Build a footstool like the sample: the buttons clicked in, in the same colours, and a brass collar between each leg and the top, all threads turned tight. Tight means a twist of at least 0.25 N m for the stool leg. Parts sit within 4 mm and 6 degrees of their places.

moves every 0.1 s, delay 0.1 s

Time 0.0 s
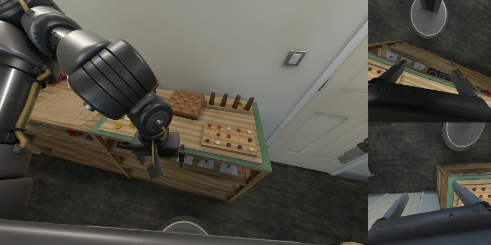C548 R644596293500600500400500506110e648502236 L486596293500600500400500506110e434513323 E503547

hold
R500497500 L500498500
R500491500e500492500 L500492500e500492500
R500483500e500483500 L500483500e500483500
R499476500e500476500 L499475500e499476500
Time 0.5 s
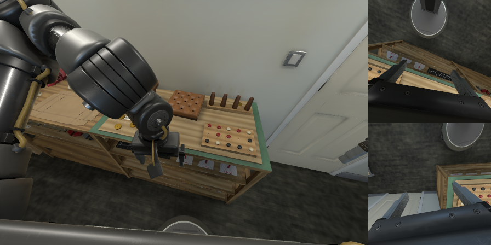C548 R644596293500600500400500506110e648501236 L486596293500600500400500506110e434513323 E503547

R499472499e499474499 L499471499e498473498
R499474499e499476499 L499474500e499475499
R500476500e499477500 L500476500e500476499
R500478500e500478500 L500478500e500478500
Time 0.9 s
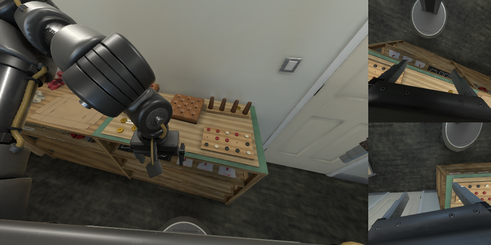C548 R644594293500600500400500506110e648501236 L486594293500600500400500506110e434512323 E503547

R500479501e500479500 L500479500e501479500
R500479500e500479500 L500479500e501479500
R500480500e501480501 L500481500e501480501
R500485500e502482502 L500485500e503484503
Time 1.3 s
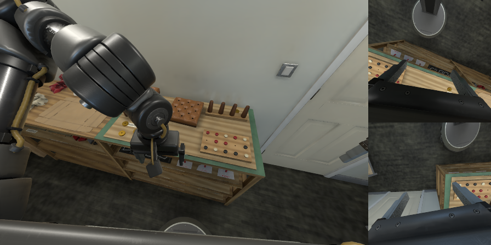C548 R644595293500600500400500506110e648501236 L486594293500600500400500506110e434512322 E503547

R499493500 Le502492503
R500499500
hold
hold
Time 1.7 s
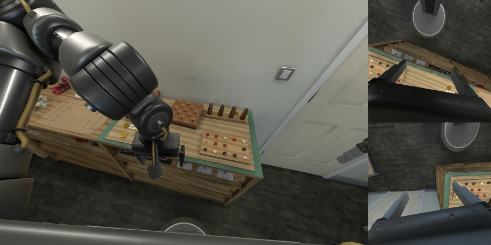C548 R644597293500600500400500506110e648502236 L486597293500600500400500506110e435513323 E503547

hold
hold
B500500504
B500500514
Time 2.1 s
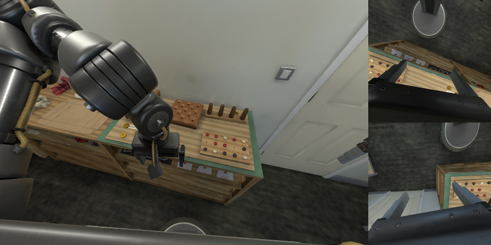C548 R644596294500600500400500506110e648502237 L486596293500600500400500506110e435513323 E503547

B500500529
R498500501 L498500500 B500500544
R497499502 B500500556
B500500565
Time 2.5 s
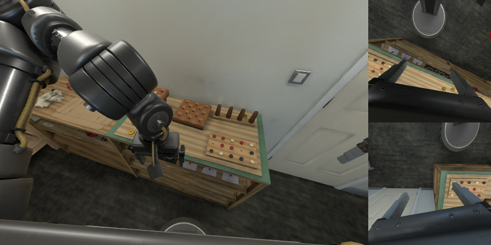C548 R643597294500600500400500506110e648502237 L486596293500600500400500506110e434513323 E503547

B500500573
R499499500 B500500578
B500500578
B500500577
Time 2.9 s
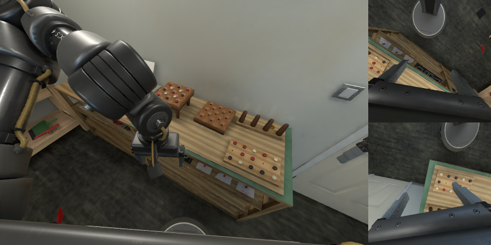C548 R643596294500600500400500506110e648502237 L486596293500600500400500506110e434513323 E503547

B500500572
B500500564
B500500554
B500500542
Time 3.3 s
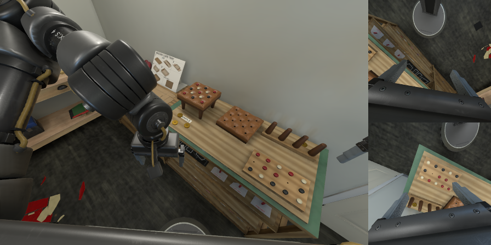C548 R643596294500600500400500506110e648502237 L486596293500600500400500506110e435513323 E503547

R501500498 B500500528
B500500513
R502501498 B506500497
B517500482
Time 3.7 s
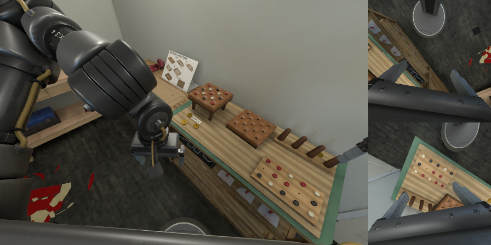C548 R643596294500600500400500506110e649502237 L486596293500600500400500506110e435513324 E503547

B532499466
R502501504 L502501506 B544498452
R502502505 L503502507 B556497442
B562497438
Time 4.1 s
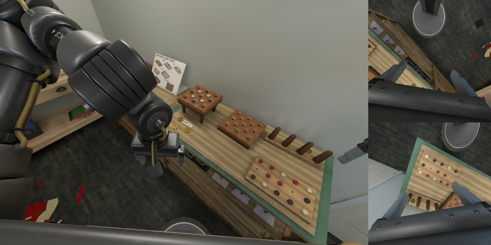C548 R644596293500600500400500506110e649502236 L486596293500600500400500506110e435513324 E503547

B565496434
R501500499 B563496434
B556497441
B548498452
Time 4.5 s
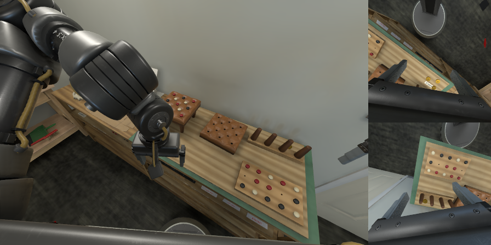C548 R644597293500600500400500506110e648502235 L486597293500600500400500506110e435513322 E503547

B537498461
B523499476
R498498497
R498498497 L497498495
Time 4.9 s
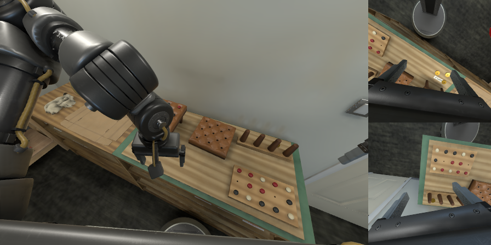C548 R644597293500600500400500506110e648502234 L486597293500600499400500506110e434513322 E503547

L497498495
R498498498 L498499497
hold
hold
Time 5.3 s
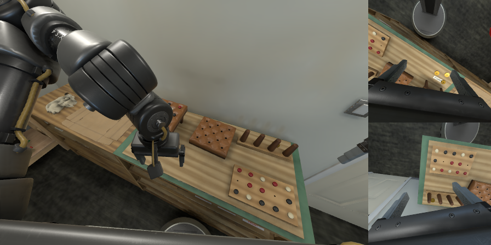C548 R644596294500600500400500506110e649502237 L486596293500600500400500506110e435513324 E503547

hold
hold
hold
hold
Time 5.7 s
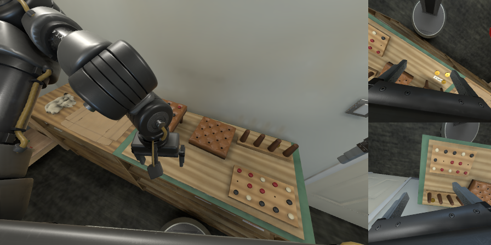C548 R643596293500600500400500506110e648502236 L486596293500600500400500506110e435513323 E503547

hold
hold
R501503500500500501500
R501505497501499502500
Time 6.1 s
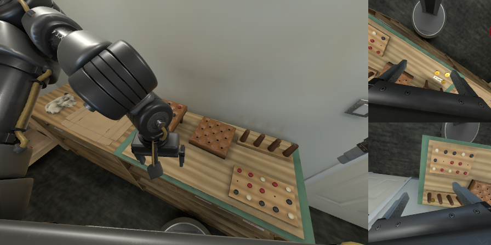C548 R644597293500600500400500506110e648502236 L486596293500600500400500506110e435513323 E503547

R501508495502499503500
R500511493502498505500
R499516493503497506500
R497520494503496508500e515528484
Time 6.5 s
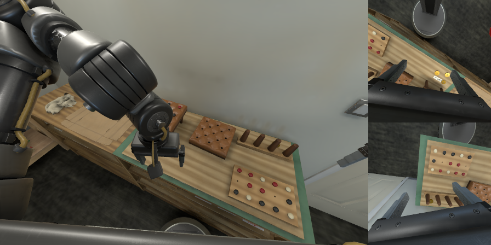C548 R644601291493600503400493503110e652508232 L486596293500600500400500506110e435513323 E503547

R494525495504495509500e517535484
R490529496504493510500e517539485
R484532498505491511500e516544488
R477535501506489512500e515550491
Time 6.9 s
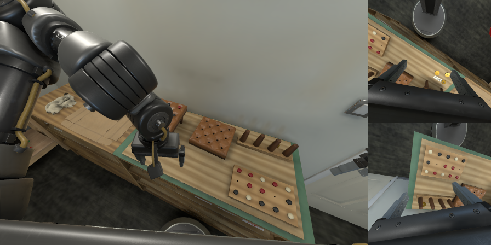C548 R640612290479597507402480493110e658523226 L486596293500600500400500506110e434513323 E503547

R469536506507486513500e513554498
R461538512508483513500e511558506
R453536517509481513500e508559514
R444534521511478513500
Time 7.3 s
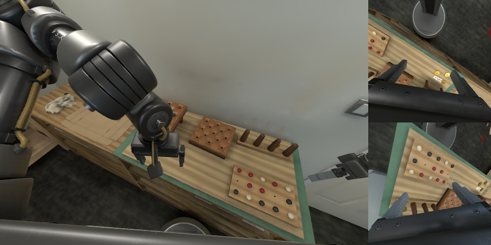C548 R625627294460591511412464469110e663546228 L486596293500600500400500506110e434513323 E503547

R437529524512475512500e499557530
R430525525513472511500e494554540
R425517528514470510500e489546551
R423511527514468508500e484537557
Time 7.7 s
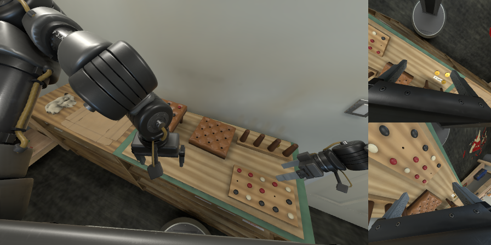C548 R598638304442581507437461433110e661568243 L486596293500600500400500506110e434513323 E503547

R421506525516466507500e478529565
R423501522517464504500e473519568
R427497517517464502500e469508569
R431494514518462500500e464499570
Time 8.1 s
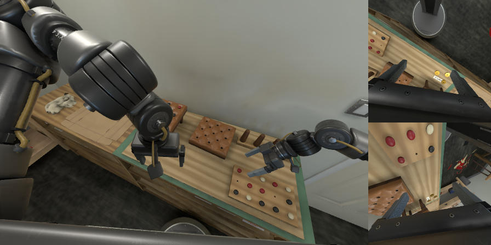C548 R567639313436577494481477405110e650576270 L486596293500600500400500506110e434513323 E503547

R440493510518463497500e461486567
R448493508519463495500e457478564
R458494506518464493500e456468558
R467494506518465492500e455465551
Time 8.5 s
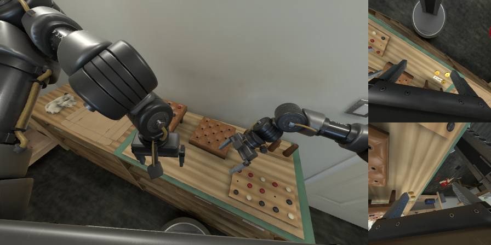C548 R546636316447583484531501405110e634569296 L486596293500600500400500506110e435513323 E503547

R476494507517466490500e455460543
R483494508516468489500e454456538
R490495509514471488500e455457530
R496494511514474487500e457457523
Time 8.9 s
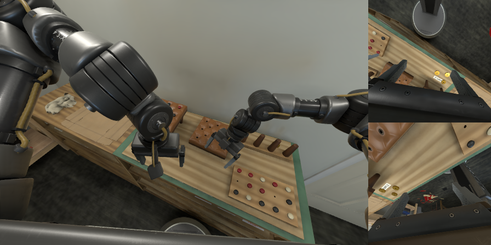C548 R538635320468593484570512430110e616552311 L486597293500600500400500506110e435514323 E503547

R501494512512477487500e461459517
R504492513511479488500e464460512
R506492512510482489500e468466508
R507494511508485490500e473472505
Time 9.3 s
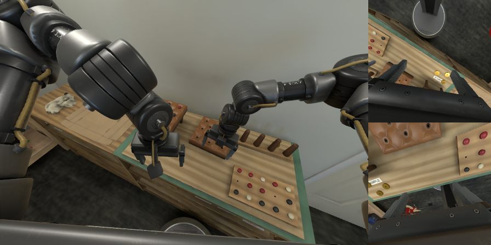C548 R539632325488599493589508456110e602537317 L486596293500600500400500506110e435513323 E503547

R507494510507488491500e476476503
R506494509505492493500e482482501
R504495506503494495500e488486500
R503497503502497497500e493493500
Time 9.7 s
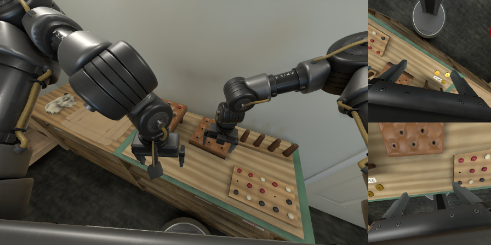C548 R542629328499600499595501468110e594528317 L486596293500600500400500506110e435513323 E503547

hold
hold
hold
E490501
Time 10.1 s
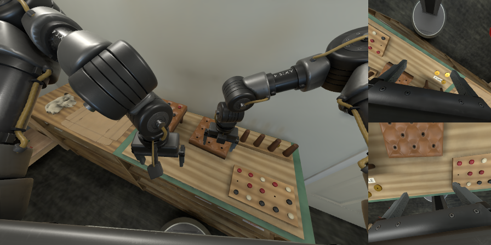C548 R542629328500600500595500469110e593528317 L486596293500600500400500506110e435513323 E503547

E467502
E440504
E425505
R500500500 E432505
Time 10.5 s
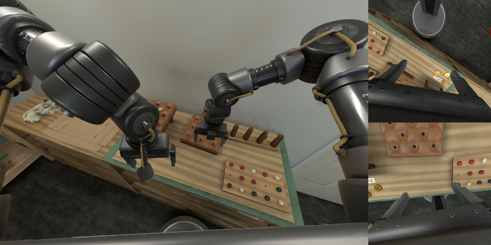C549 R518629335500600500600500491110e571528335 L472596288500600500401500483110e415513306 E490548

hold
hold
hold
hold
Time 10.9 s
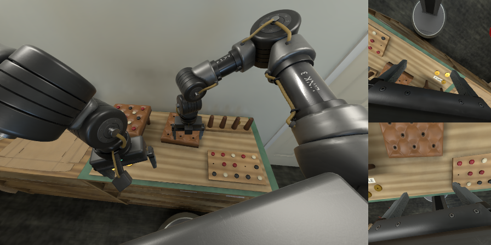C549 R507629336500600500600500502110e559527342 L466596284500600500404500473110e407513296 E484549

hold
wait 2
R499503505 L494503502500488500500e495489492
R497506509500501500464 L487505505500475500500e490480485
R495509513500502500500 L481507507500464500500e484485484
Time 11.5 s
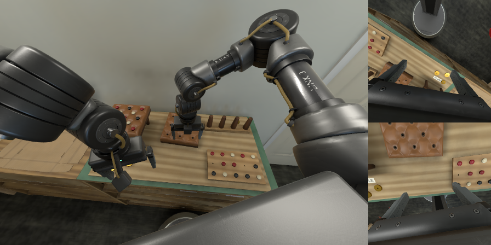C549 R506629337500600500600500502110e558528343 L464597284500600500407500463110e405509293 E484549

R494510514500503500500 L478508507500459500500e480498489
R494512516500503500500 L477510508500456500500e477507493
R494513518500503500500 L477509509500456500500e477509493
R495513519500503500500 L477509509500456500500e477509492
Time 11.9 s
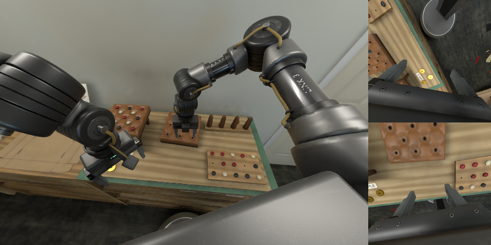C549 R504633343500600500600500499074e556532343 L456600288500600500441500419110e397510289 E484549

R495513519500503500500 L478509508500456500500e479507491
R494513519500503500500 L478510508500456500500e483498488
R493513518501503500500 L478510507500457500500e485497488
R494514518501503500500 L477509508501457500500
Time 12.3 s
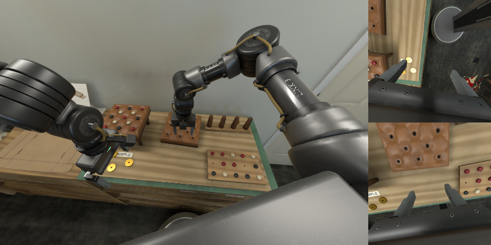C549 R502639351500600499600500494074e553537344 L447604291500600499498499400110e389511285 E484549

R494514519500503500500 L477508508501456501500
R494514519500503500500 L477509508500456501500
R494513520500503500500 L478509508500457500500
R494513518500503500500 L478510508500457500500e482510490
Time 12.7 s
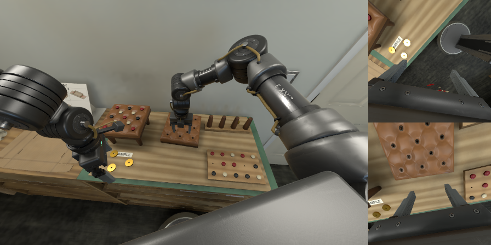C549 R499645358500600500600500490074e549543344 L438608294500600500556500417110e382515281 E484549

R494512518501503500500 L477509508500456500500e484508489
R494511516501503500500 L477509508500456500500e485508489
R495511515500503500500 L477509508500456500500
R496511512 L478509508500457500500
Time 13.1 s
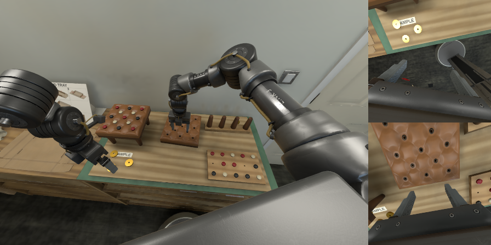C549 R497649365500600500599500486074e544547343 L428611297500600500593499464110e375519277 E484549

R497512509500502500500 L478509508500456501500
R499511505501501500500 L478509508500456501500
R500511503 L478509508501456501500e488508491
R500509500 L480508507501461500500e489506490
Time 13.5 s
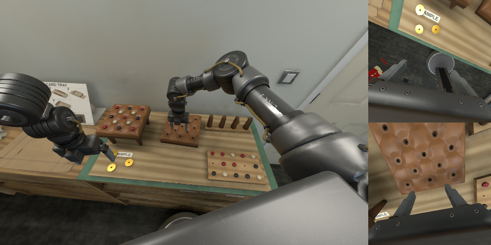C549 R496654368500600500599500484074e542551343 L419615301500600500597500525110e370523273 E484549

R500508500 L482507506500465500500
R500505500 L486506505500472500500
R500504500 L489505504500479500500
L494502502500488500500
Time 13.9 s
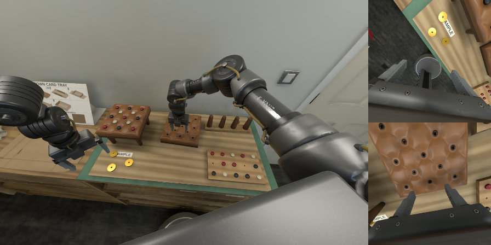C549 R496657369500600500599500484074e541553343 L413618303500600500576500565110e367526270 E484549

hold
hold
hold
hold
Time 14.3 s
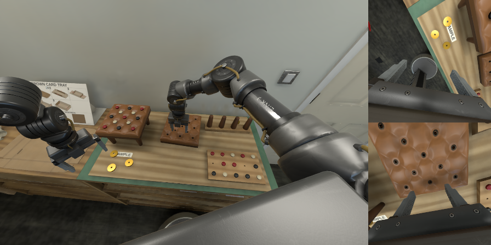C549 R496657369500600500599500484074e541554343 L411618304500600500571500570110e366526270 E484549

R501512500
R502523501
R502528500
R501523501e499523497
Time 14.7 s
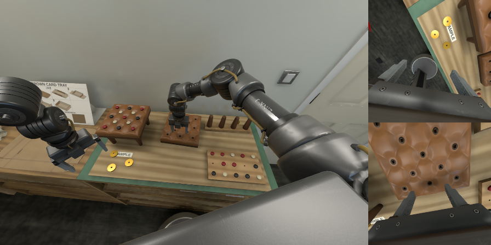C549 R496663369500600500599500484074e540559342 L412618304500600500571500570110e366526270 E484549

R500515500
hold
hold
hold
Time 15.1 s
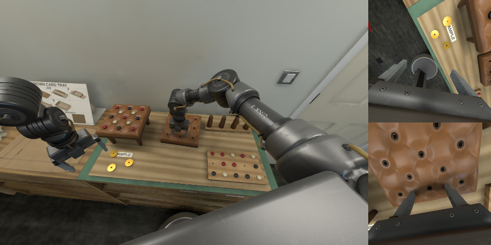C549 R496668369500600500599500484074e539564342 L411618303500600500571500570110e366526270 E484549

L500500500
hold
R501502500
R501504500
R500505500
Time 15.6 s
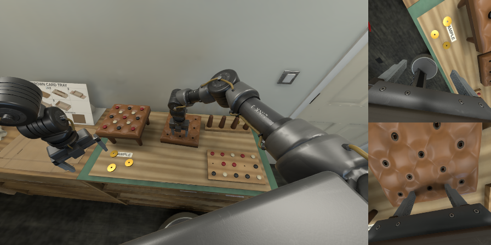C549 R497669369500600500599500484074e540564342 L411618304500600500571500570110e366526270 E484549

R500504500
R500505500500501500500
R500505500
R500500500500500500500
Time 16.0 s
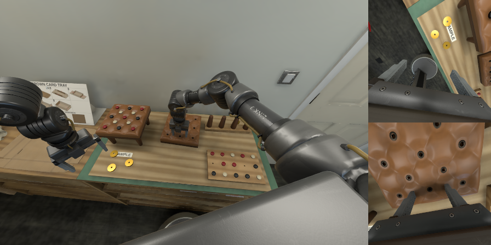C549 R496670370500600500599500483074e539565342 L411618304500600500571500570110e366526271 E484549

hold
hold
hold
hold
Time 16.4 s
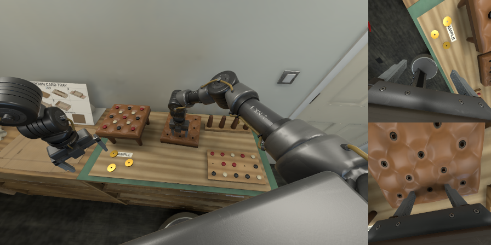C549 R496670369500600500599500484074e539565341 L412619304500600500571500570110e366526270 E484549

hold
R500501500
R500508500
R500514499
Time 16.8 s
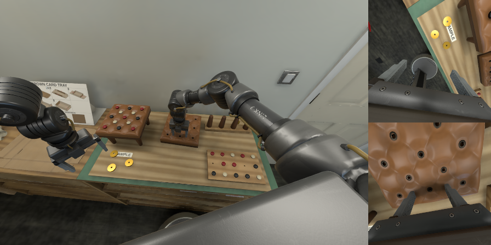C549 R496670370500600500599500484074e539565342 L411618304500600500571500570110e366526271 E484549

R501516494500499500500
R501515487500498500500
R501515477499496500500
R501515466497494500500
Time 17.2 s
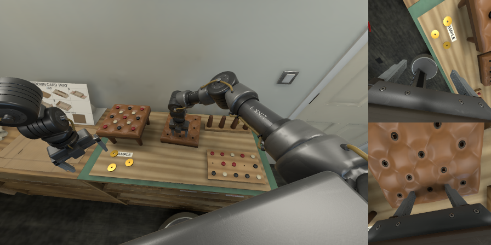C549 R496670367500600502599500485073e540564342 L412619304500600500571500570110e366526270 E484549

R501515459497493500500
R501514455497493500500
R501514454497493500500
R502513457497493500500
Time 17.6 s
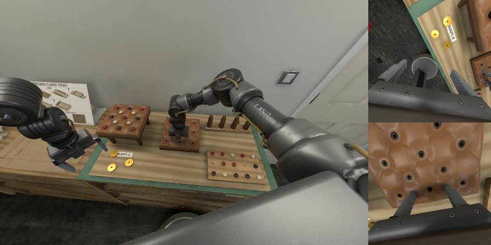C549 R496670355500600502600500494073e544563343 L411619304500600500571500570110e366526271 E484549

R501513458497493500500
R501513457498492500500
R501513456498492500500
R502513455497493500500
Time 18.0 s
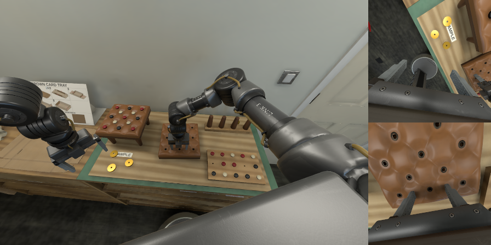C549 R496670341500600503600500503073e544563343 L411619304500600500571500570110e366526270 E484549

R502512456497493500500
R502512457497493500500
R501512461497493500500
R501512463497493500500
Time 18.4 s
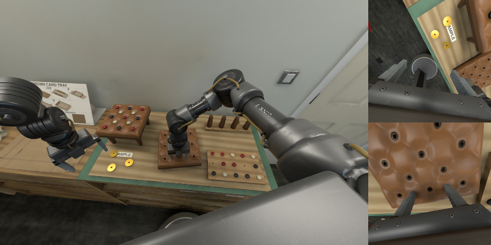C549 R496670328500600502599500512073e543564342 L411619304500600500571500570110e366526270 E484549

R501512468498494500500
R501512473498496500500
R501512481
hold
